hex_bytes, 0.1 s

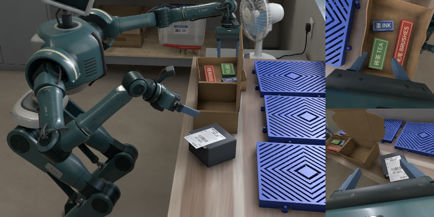R 60 769 1365, 73 57 38, 46 0 -89, 110. L 271 864 1970, -1 95 -30, -100 0 3, 68. Base. Camera 948, -1 50 87, 100 2 0

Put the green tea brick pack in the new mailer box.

8008008008008008000007FE7FF813800800800611800800800
